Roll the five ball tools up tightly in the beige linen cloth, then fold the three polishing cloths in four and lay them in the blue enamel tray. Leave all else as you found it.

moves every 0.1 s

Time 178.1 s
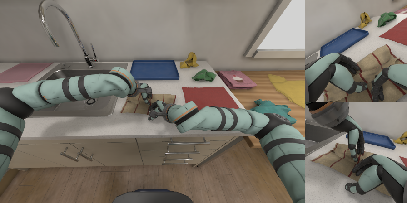C548 R494593317443582507511499599030t513518605i518561606m503561605e589575289 L492588335534594496488500401035t512484605i518437605m503437605e402552296 E500535

L501497501t500504500i500497500m500497500
L501497501t500502500i500498500m500498500
L500497501t501504500i500497500m500497500
L500497501
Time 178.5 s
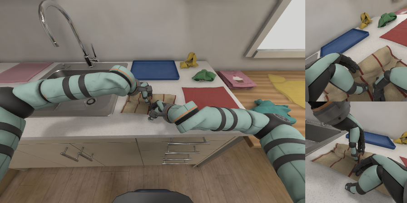C548 R494593317443582507511499599030t513518605i518561606m503561605e589575289 L493587336534594496488500401041t513487605i518434605m503434605e402551296 E500535

Li500498500
Lt500501500
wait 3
Lt500498500i500501500m500501500
L501499498t500491499i500505499m500503499
L502500497t500495500i500505500m500505500
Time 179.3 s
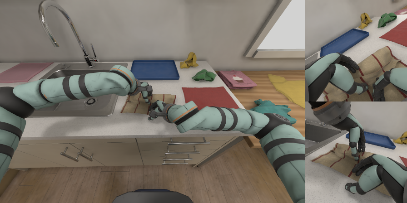C548 R494593317443582507511499599030t513518605i518561606m503561605e589575289 L493587336534594496488500401040t513486605i518434605m503434605e402551296 E500535

Lt500495500i500505500m500505500
L501499498t500497500i500504500m500504500
L501500497t500498500i500501500m500501500
Rm499501501 L501502498t500490498i500506499m500503499
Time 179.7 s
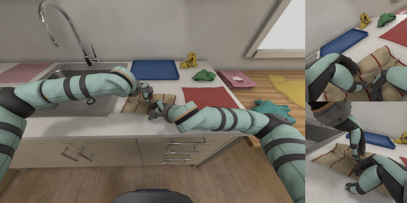C548 R494593317443582507511499599030t513518605i518561606m503561605e589575289 L493588335534594496488500401029t513481604i518439605m503439605e403551296 E500535

L500504498t500499500i500501500m500502500
L500505498t500496499i500503500
L500505498t501490497i500507498m500504499
Lt500500501i500500501m501500500
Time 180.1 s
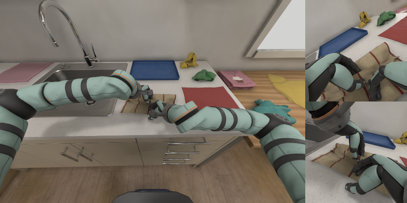C548 R494593318443582507511499599030t513518605i518561606m503561605e589575289 L493590335534594496488500401015t514472603i518446604m503443604e403553296 E500535

L500501499t499505501m500499501
Rm500501501 Lt499508502i500496501
hold
hold
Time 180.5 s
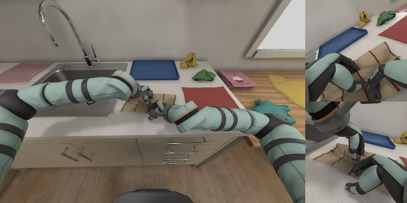C548 R494593318443582507511499599030t513518605i518561606m504560605e589575289 L493590335534594496488500401025t512480605i518442605m503442605e403553296 E500535

hold
hold
Rm499502501
hold
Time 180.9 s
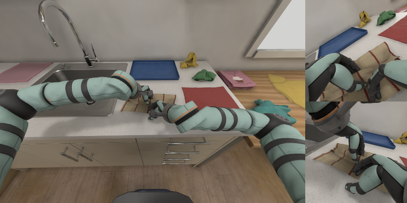C548 R494593317443582507511499599030t513518605i518561606m504561605e589575289 L493590335534594496488500401026t512480605i518442605m503441605e403553296 E500535

hold
L500499498t500498500i500502500m500502500
L500500497t501494499
L500500497t500497500m500502500
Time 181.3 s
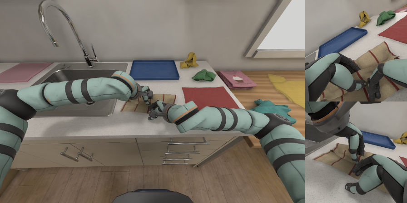C548 R494593317443582507511499599030t513518605i518561606m504561605e589575289 L493591334534594496488500401021t513477604i518443605m503443605e402553296 E500535

L500500497t500495500i500504500m500505500
Li500504500m500505500
L500499498t500498500i500503500m500502500
Lt501492498i500505499m500502499
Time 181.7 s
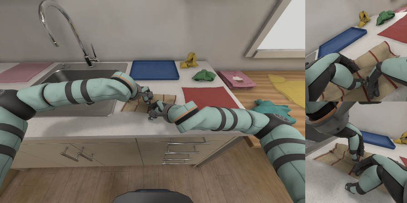C548 R494593317443582507511499599030t513518605i518561606m504561605e589575289 L493591334534594496488500401014t513473604i518447605m504447605e402553296 E500535

L500499499t501484494i500510496m500505498
Lt499500500i500501500m500501500
Lt500496499i500502500m500501500
Lt501490496i499507498m500503499
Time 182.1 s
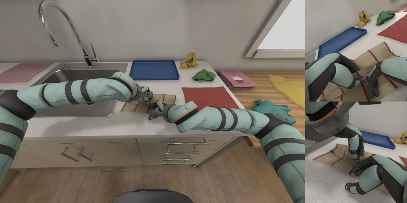C548 R494593317443582507511499599030t513518605i518561606m504561605e589575289 L493591333534594496488500401002t513466602i518452604m503450604e402553296 E500535

Lt502484493i499511496m500506498
Rm499502500 Lt502484492i499512495m500506498
Lt503483491i500513494m500505498
Lt503480490i500515493m500504498
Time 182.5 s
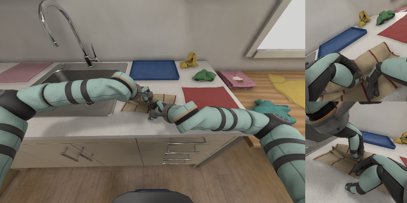C548 R494593317443582507511500599030t513518605i518561606m503561605e589575289 L493591333534594496488500401000t513462601i519454604m503456602e402553296 E500535

Lt503479489i499516493m500504498
Lt503480489m501505498
Lt504481489i495514493m501506498
Li498516492
